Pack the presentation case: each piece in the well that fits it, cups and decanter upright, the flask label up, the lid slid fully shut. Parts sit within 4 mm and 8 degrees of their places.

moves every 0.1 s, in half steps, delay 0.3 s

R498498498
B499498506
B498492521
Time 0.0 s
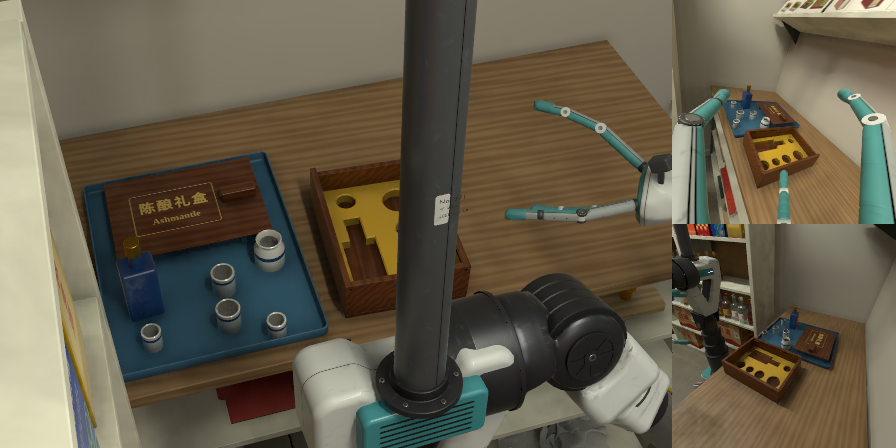C547 R571730491409517537540518590175t500404700i583548700m417548700e633792414

B496484538
B494478551
B494476556
B495478551
B496484538
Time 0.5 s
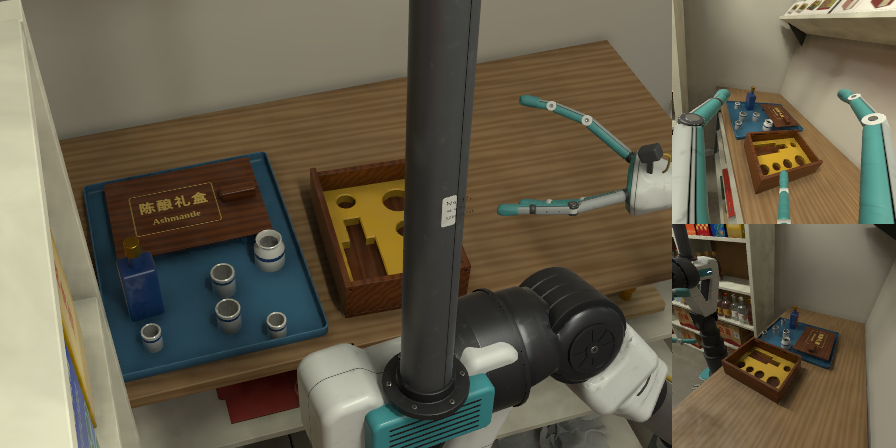C547 R566730496406517528531518593175t500404700i583548700m417548700e636792425

B498493520
hold
hold
hold
hold
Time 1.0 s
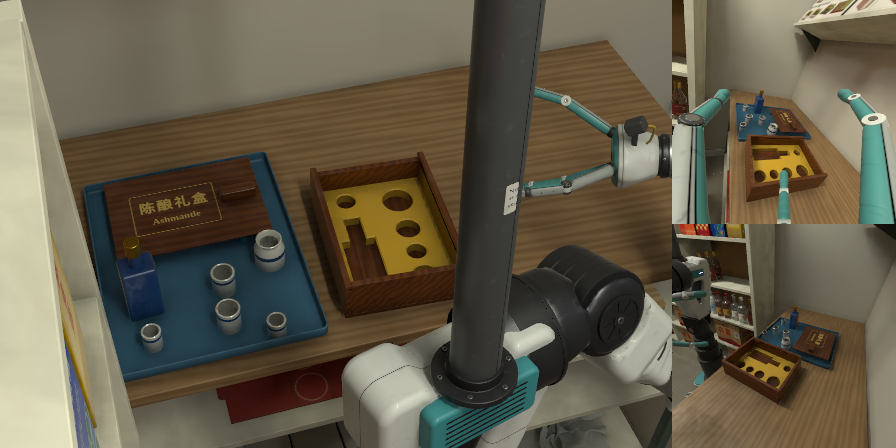C547 R562730501403517517520518596175t500404700i583548700m417548700e639791439

hold
hold
hold
hold
hold
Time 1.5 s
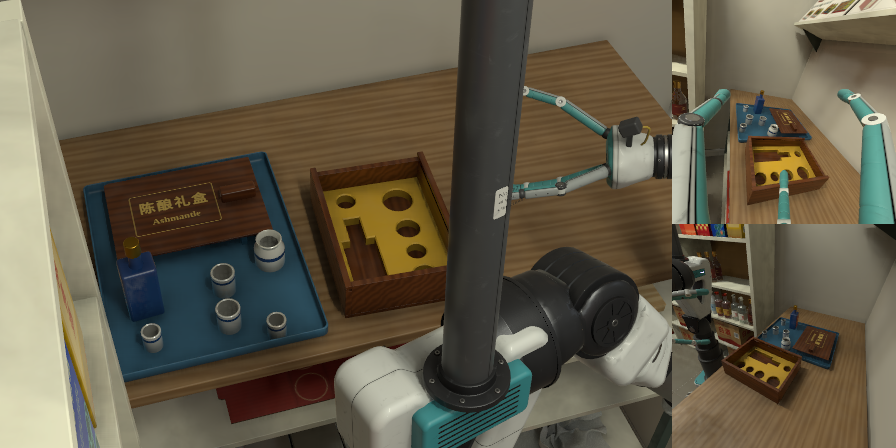C547 R561730501403517517520518596175t500404700i583548700m417548700e639792439

R484498503502500501500
R467498510504500501500
R440496520505500504500
R421496528507500504500
R400496534509498505500
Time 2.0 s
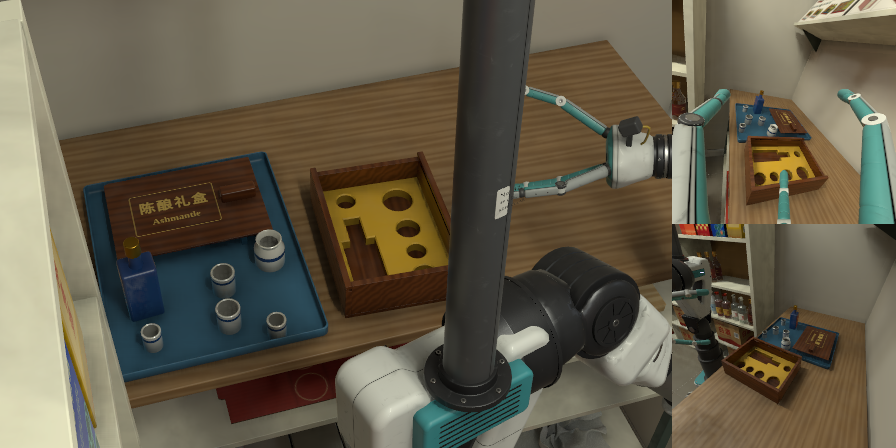C547 R559730502403516517520517597175t500404700i583548700m417548700e639792440

R385500540509498503500
R377502539509500499500e499480567
R375506538508500494500
R376510536506500487500
R378514537506500481500
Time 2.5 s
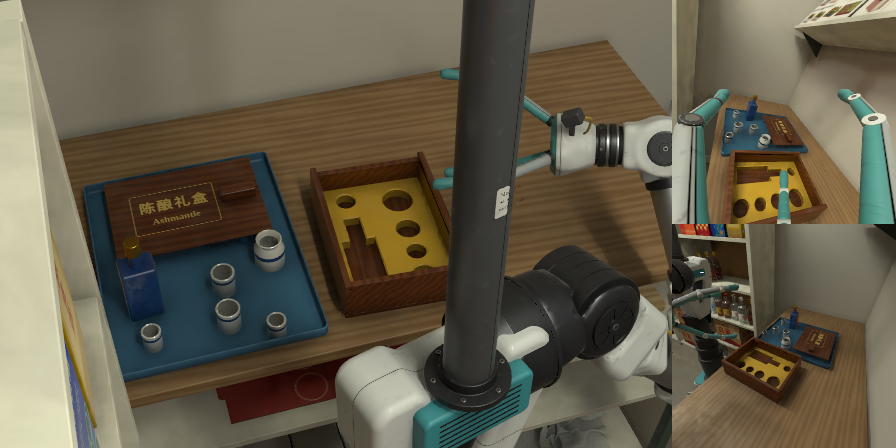C547 R538730510402513517518512598175t500404700i583548700m417548700e637791452

R386520538505498472500
R399526536504498463500
R428530533502498456500
R454530529500498456500
R477528526499498458500e497384573
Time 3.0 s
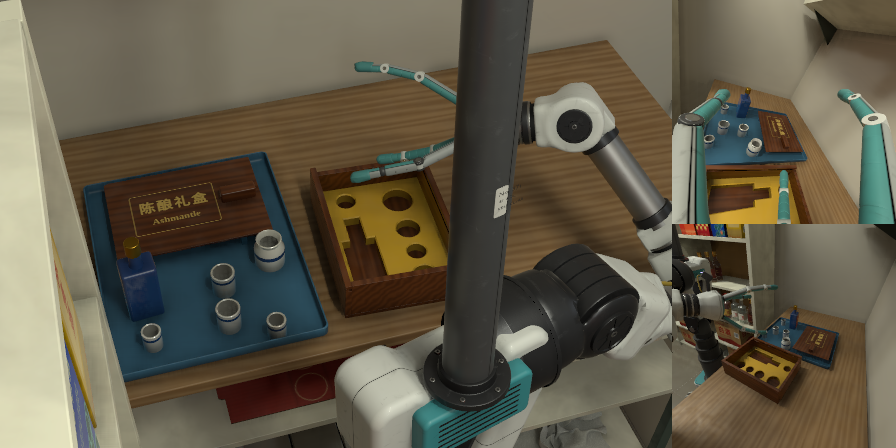C547 R512735519405529515517505598175t500404700i583548700m417548700e641771477

R486526523499498460500e463442568
R489526520499500458500e438480570
R488528517498498457500
R492530512496498454500
R495530509496498454500
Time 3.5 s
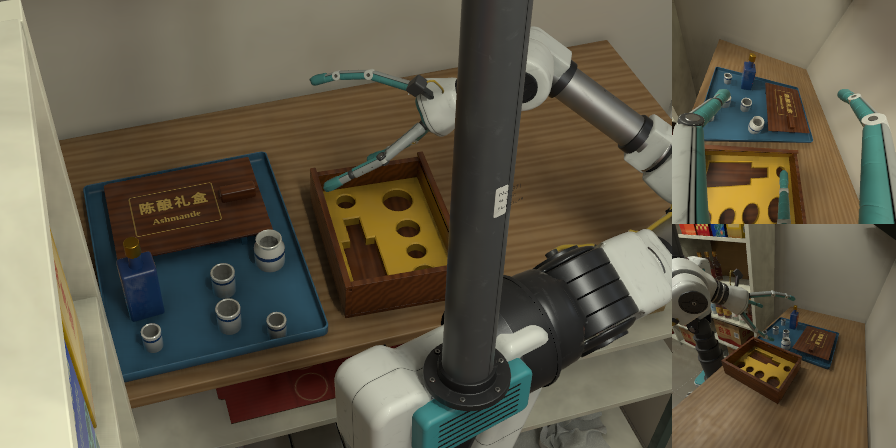C547 R506744525419558513516500599175t500404700i583548700m417548700e637749497

R501530504496498454500e432470553
R504530501496496454500e433470547
R504530499494496454500e432472545
R504530499494496454500e432472540
R504532499494498454500e442458535
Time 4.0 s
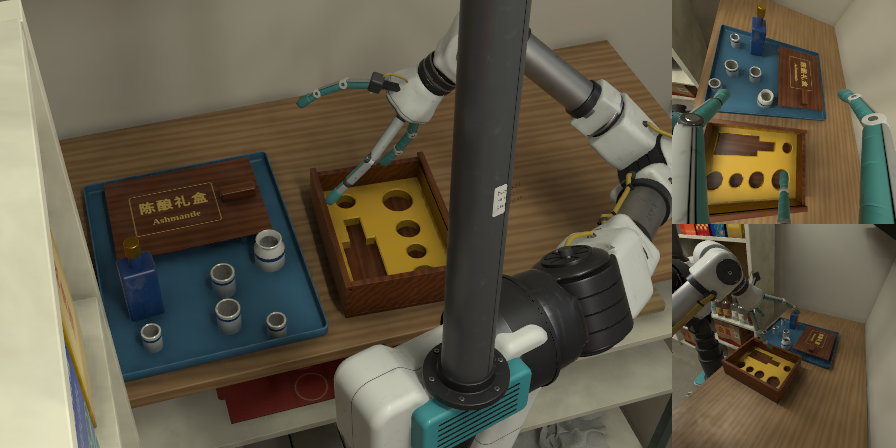C547 R507753527444582509514498599175t500404700i583548700m417548700e620744511

R504532499494498454500e452446530
R505532497496498454500e455440527
R504534499496496456500e452442524
R504544499495496458500e462448519
R504556499495498465500e468458513
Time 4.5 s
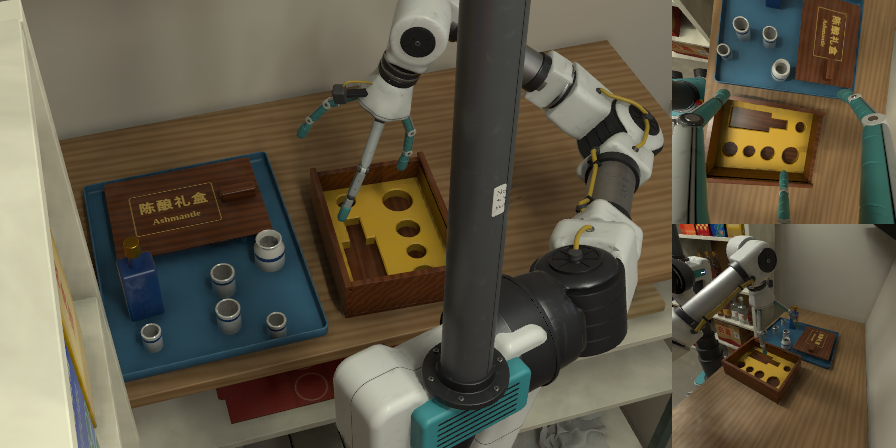C547 R511762528475597504511499599175t500404700i583548700m417548700e605735519

R503558499498498474500e483468507
R501550498e497478501
R501534496499500496500e511482497
R501520496e516486497
R501508498
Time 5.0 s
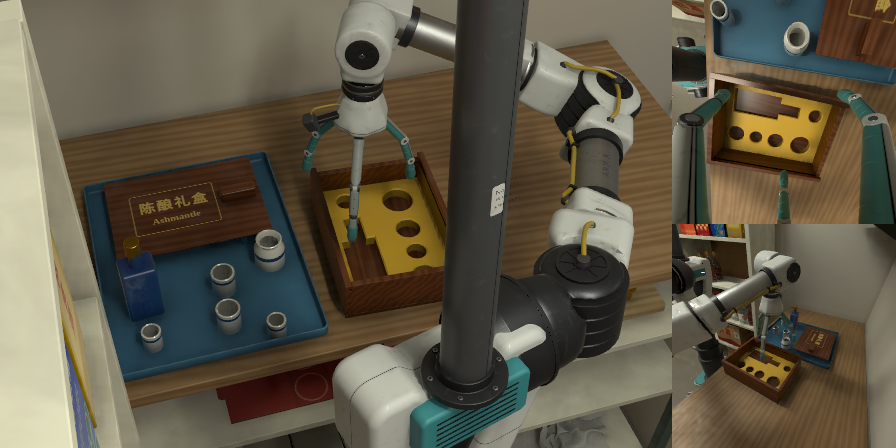C547 R513774528500600500509500600175t500404700i583548700m417548700e598725523

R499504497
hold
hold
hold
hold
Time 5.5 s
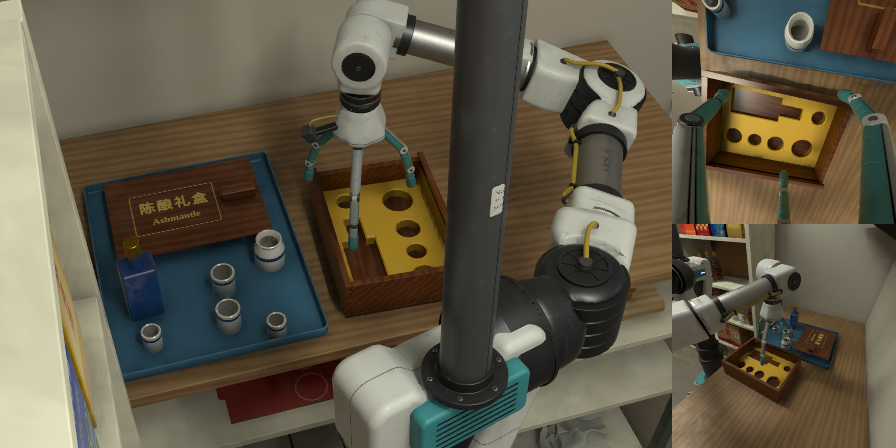C547 R513777528500600500509500600175t500404700i583548700m417548700e600723522

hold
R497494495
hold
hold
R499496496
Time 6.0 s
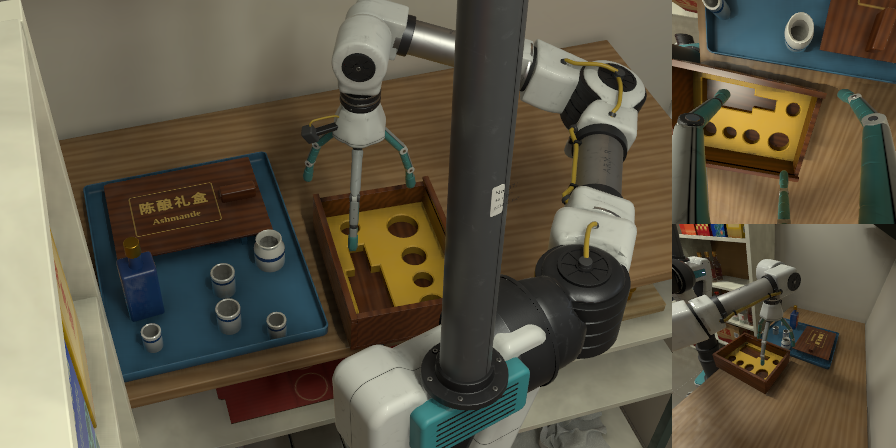C547 R513777528500600500509500600175t500404700i583548700m417548700e600723522

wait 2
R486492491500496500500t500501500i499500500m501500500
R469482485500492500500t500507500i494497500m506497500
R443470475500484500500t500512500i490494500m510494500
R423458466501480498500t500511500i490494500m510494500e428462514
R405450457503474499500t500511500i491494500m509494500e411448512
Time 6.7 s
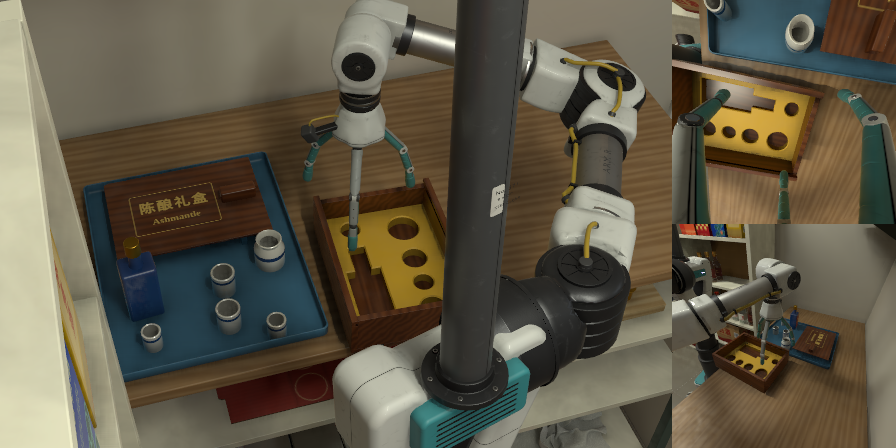C547 R512776527500600500508500600175t500405700i582548700m418548700e597723523

R394444452502472501500t500511500i491494500m509494500e403438507
R386444449500468500500t500511500i491495500m509495500e396438501
R384444450500468500500t500511500i490495500m510495500
R384446450500468500500t500511500i490495500m510495500
R382450448499468502500t500511500i490494500m510494500e389450479
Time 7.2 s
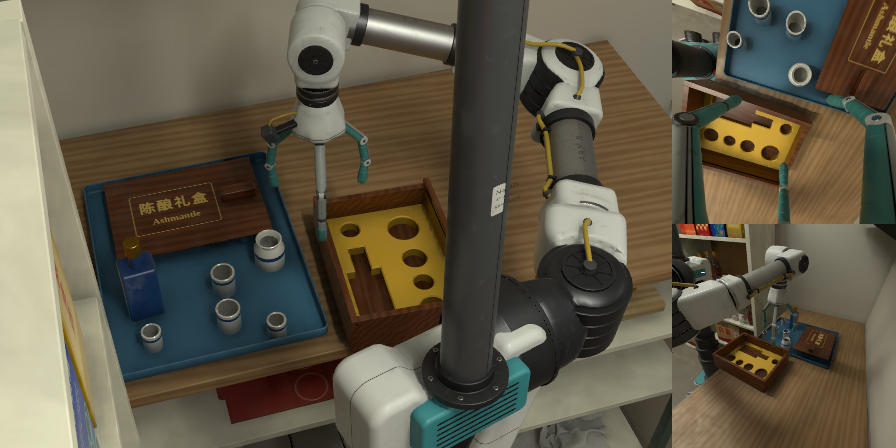C547 R493767519500600500490500600138t500425700i565537700m435537700e576712525

R383452446499468502500t500511500i490494500m510494500e389446471
R382452448501468503500t500511500i490494500m510494500e388452464
R381456447501466503500t500511500i490494500m510494500e383468459
R379460447501466503500t500512500i490494500m510494500e388474452
R379464447502466501500t500512500i490494500m510494500
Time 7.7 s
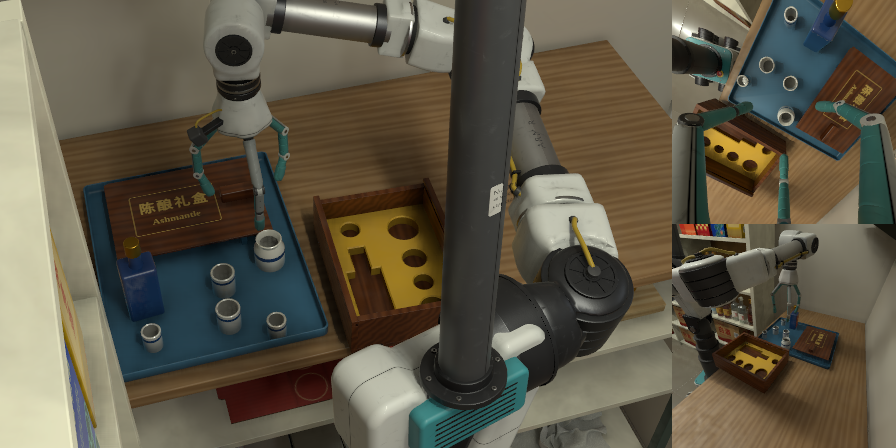C547 R467756509501600499466501594100t500444700i549528700m451528700e550700520

R381468447502468501500t500512500i490494500m510494500
R390486450501470503500t500512500i489494500m511494500
R405504457501474503500t500504499i495497499m505498499
R436522470501482503500t500515496i481489495m519489495
R467532485t500503500i497498500m503498500
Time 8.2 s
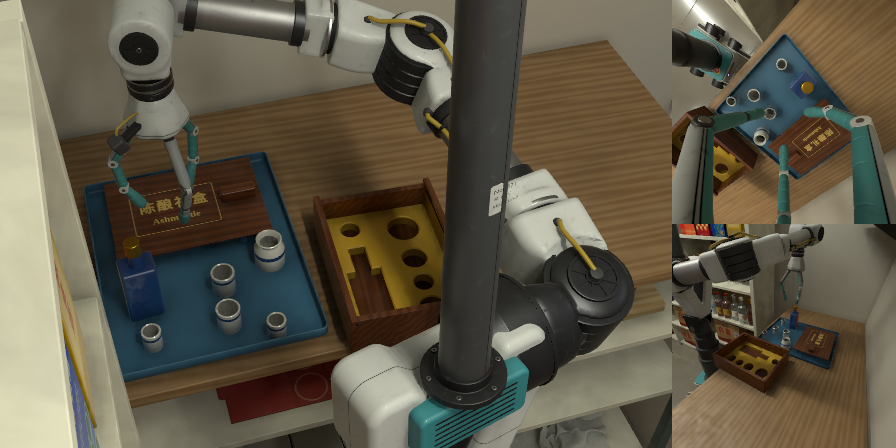C547 R440748498501600500443501582062t500464700i533519700m467519700e523695507

R491528495t500510499i488493498m511493498
R499518497499498502500t500495502i506504502m494503502
hold
Ri507504502m493504502
hold
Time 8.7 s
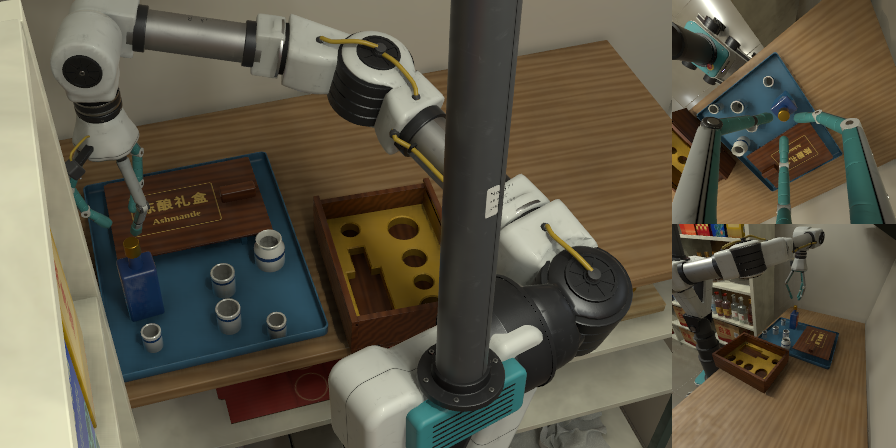C547 R429753494500600500435500576031t500477698i518510698m481511698e516698503

hold
R501510498
R502522501501502498500
R502536501
R500542500
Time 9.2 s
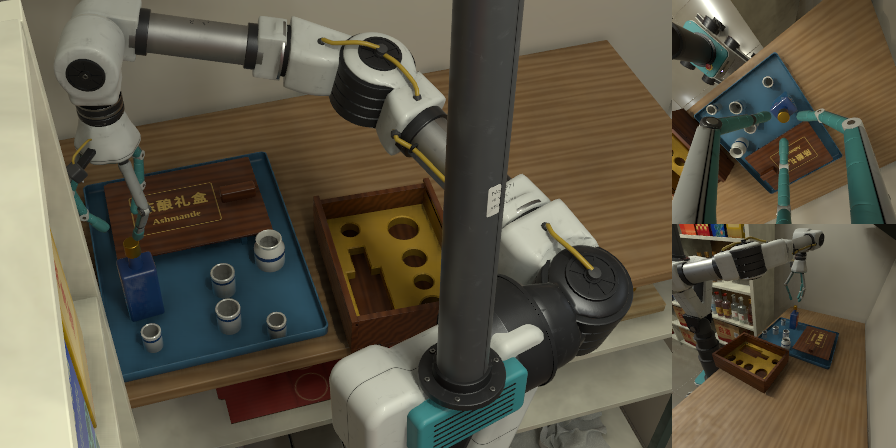C547 R429754493500600500434500575046t500471700i525515700m475515700e516698503

R501542498
R501536498
R501530498
R499524496
R499516496
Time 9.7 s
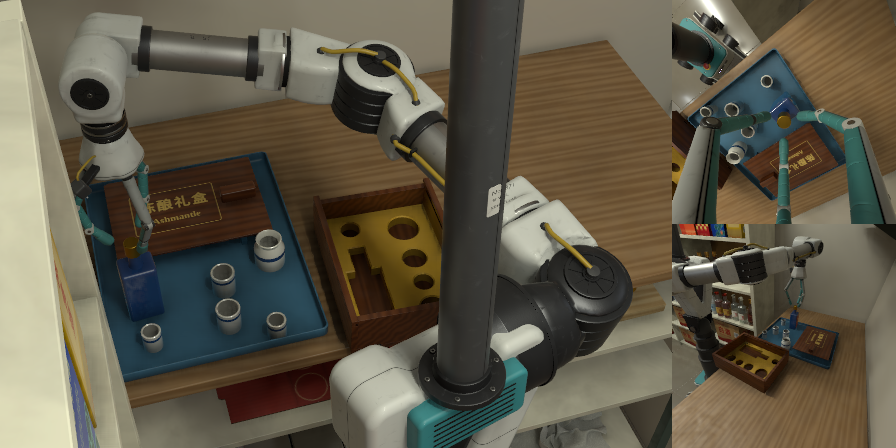C547 R429763494501600500435500576046t500471700i525515700m475515700e517703505

hold
hold
hold
Rt500503500i497498500m503499500
R499500497t500509500i492496500m508496500
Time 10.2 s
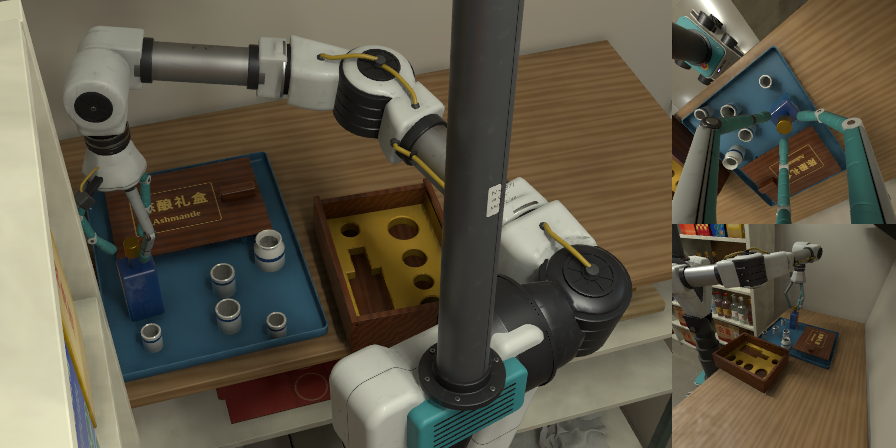C547 R429766494500600500435500576046t500471700i525515700m475515700e517705506

Rt500512500i489494500m511494500
Rt500512500i489494500m510494500
Rt500503499i496497499m504497499
Rt500508497i489493496m510494496
Rt500514495i482489492m517490493
Rt500517494i479488491m519489492
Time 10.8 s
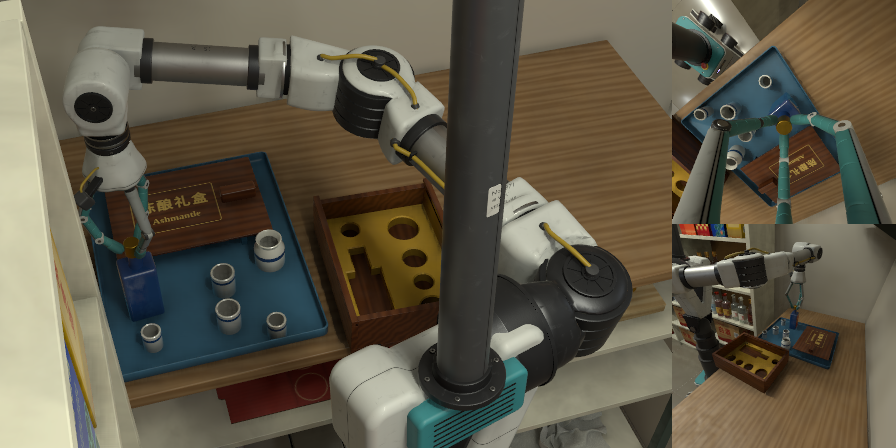C547 R429766494500600500435500576021t500483699i515509700m486508699e517705506

R501492496t500513495i483490493m515492494
R499486497502504501500t500512496i484490493m514492494
R499486497502520501500
R499488496500542500500t500513496i482488492m517490493
R499494496500574500500t500515495i480487491m519489492
R501496496500598500500t500517494i477485490m521488491
R501492496502614501500
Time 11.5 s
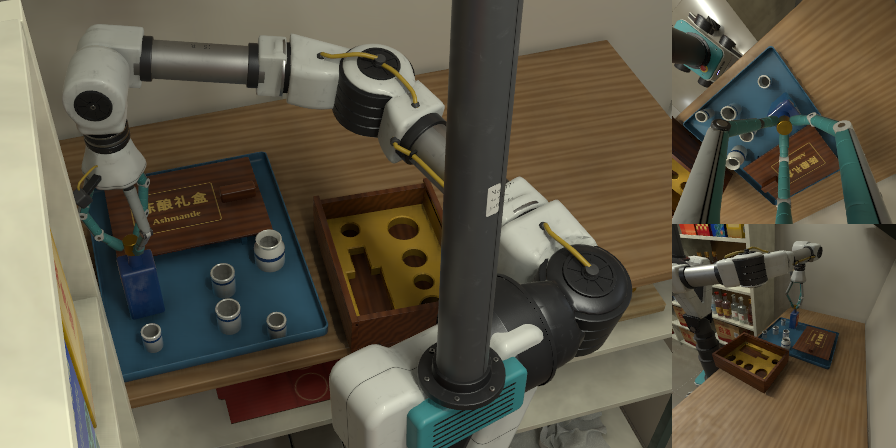C547 R429765494500600500444500583018t500485698i514509699m487508699e517704505

R501492496502618501500
R499492497500618500500
R499496497500618500500
R499496497500620500500
R499496496502620501500
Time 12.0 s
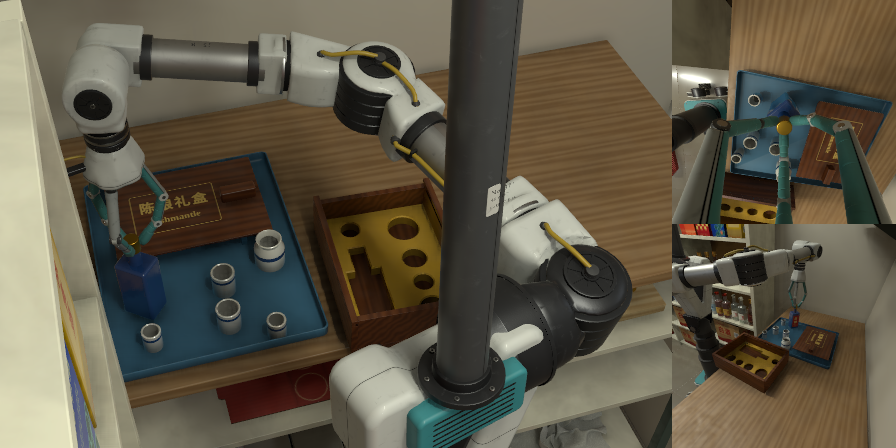C547 R429765494501600500523500597018t500485698i513508699m487507699e517703505

R501496496502620501500
R501496496502618501500
R499496497500618500500
R499494497500616500500
R499496496500600500500
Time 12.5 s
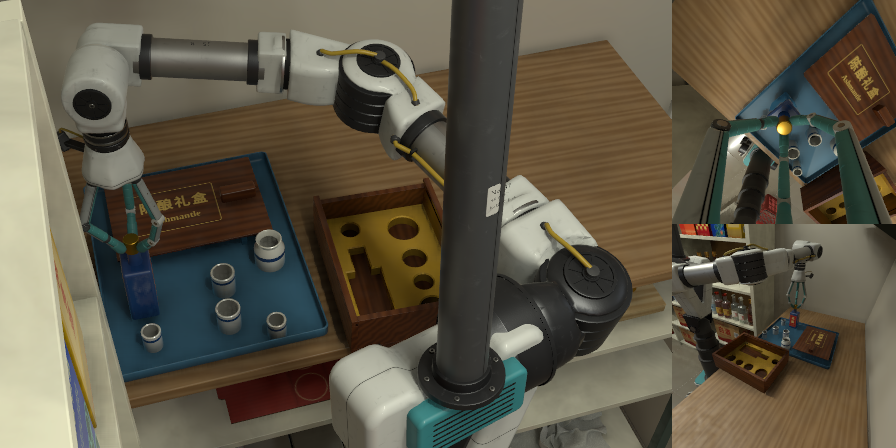C547 R429765494501600500591499541018t500485698i513508699m487507699e517702505

R501496496502576501500
R501500496502544501500
R499504497500520500500
R499504497
hold
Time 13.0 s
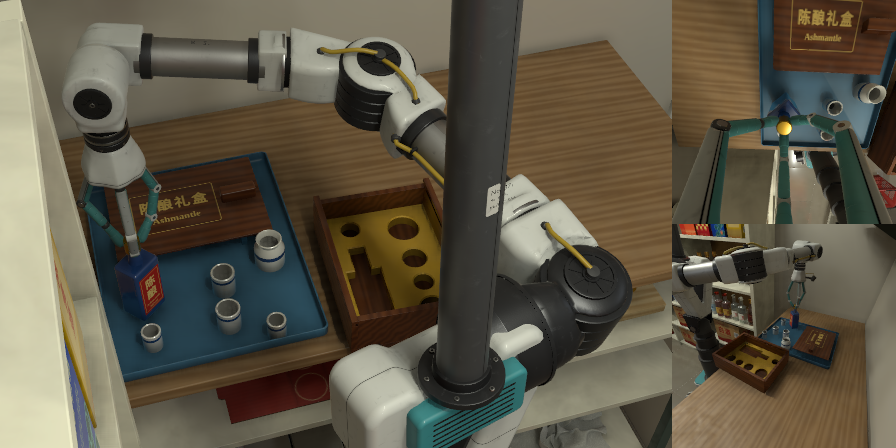C547 R429765494500600500596500474018t500485698i513508699m487507699e517701505

R501498496
Ri478484489m522489491
hold
hold
R499498497t500513496i482489493m516491494
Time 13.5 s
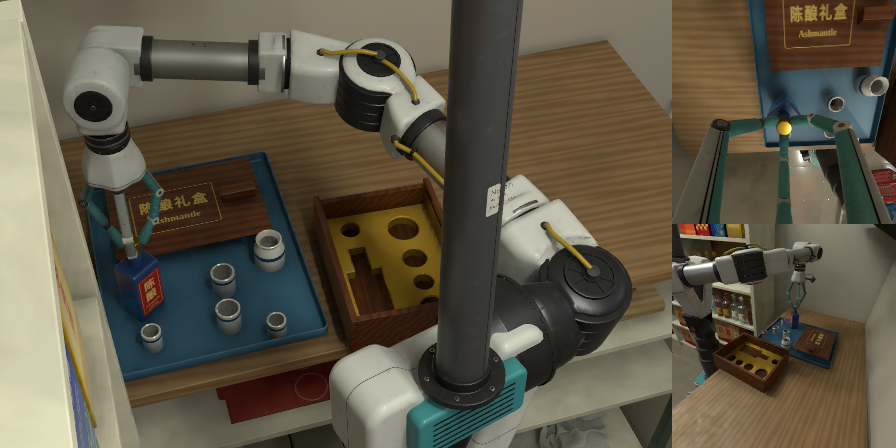C547 R429766494500600500596500471018t500485698i514508699m487508699e517702505

R499500496t500504499i494496498m505497498
Rt500499500i500501500m499500500
Rt500499500i501501500m499501500
Rt500499500i502501500m499501500
R501498498t500498500m499501500
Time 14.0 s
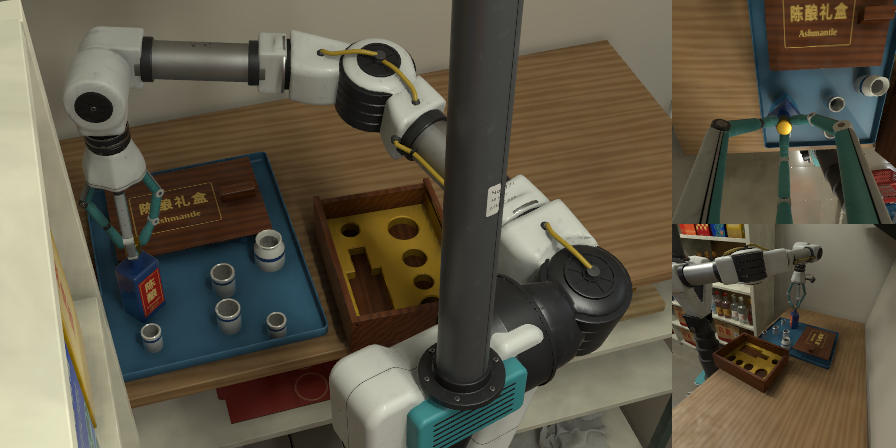C547 R429767494500600500596500471020t500483699i515508699m486508699e517702505

R501494498t500494500i505503500m495503500
R501488498t500488500i510505500m489506500
R499476497t500484500i513508500m486508500
R499464496502500501500t500483500i515509500m484509500
R504452493506494502500t500484500i514509500m485508500
R513448492511486506500
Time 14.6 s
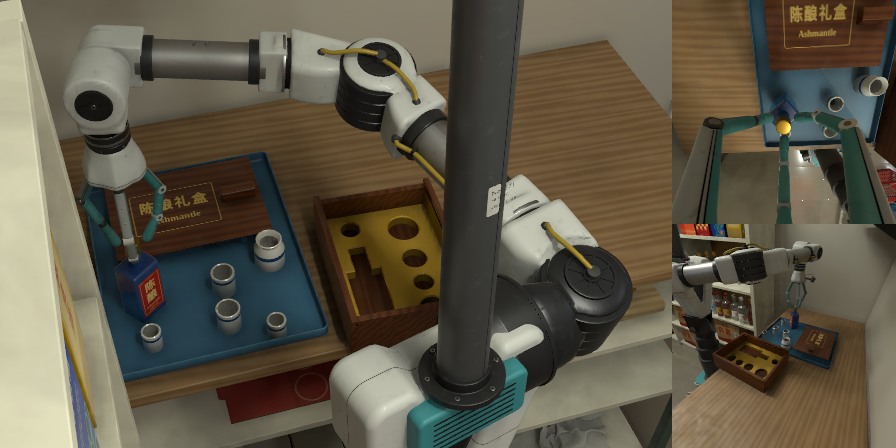C547 R429765494500600500596500471047t500469699i526515700m475515699e517701505

R522462491516476510500
R527480488520470511500
R529496489521466511500i501500500e545476522
R530500487523464512500
R532502487523464512500
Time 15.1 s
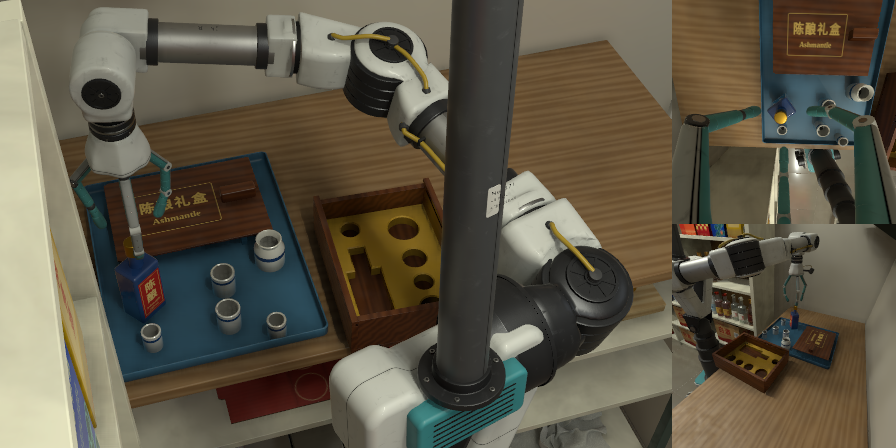C547 R432757493495600508598506483079t500453699i540523700m460523699e522695507

R534502486523464512500
R534502488523466512500
R531502489521466511500
R531502489521464511500
R533502490521464511500
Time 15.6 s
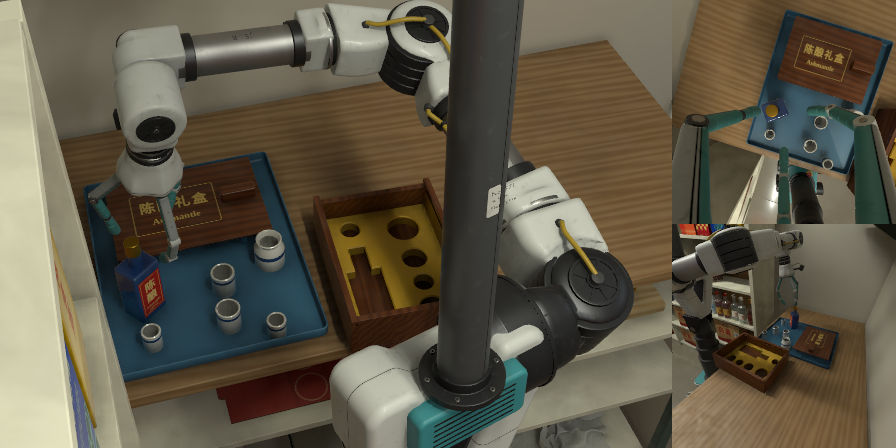C547 R438757492481595523598516513080t500453699i540523700m460523699e533690511

R534502488523464514500
R534502488523466514500
R533502490523466512500
R532504492523466512500
R530504491523464512500
